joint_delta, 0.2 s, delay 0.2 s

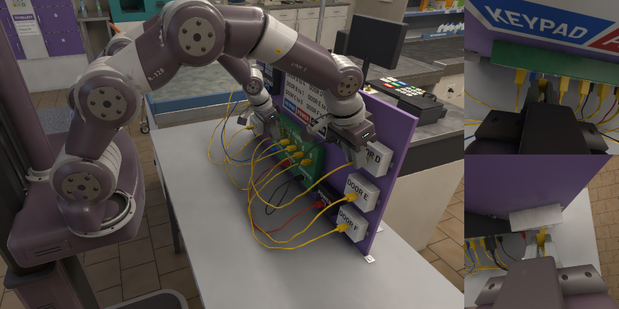R joints 10 27 19 71 7 39 -14, 614 -267 1152, 42 1 -91, 0 -100 -1, 16. L joints -10 47 4 88 -15 18 23, 614 109 1020, 42 1 -91, 0 -100 -1, 16. Torso joints 795. Base. Camera 149 -696 1537, 30 78 -55, 93 -36 0

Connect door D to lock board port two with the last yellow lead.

R494565471430489531515484 L506549478431532538461484 B499500500
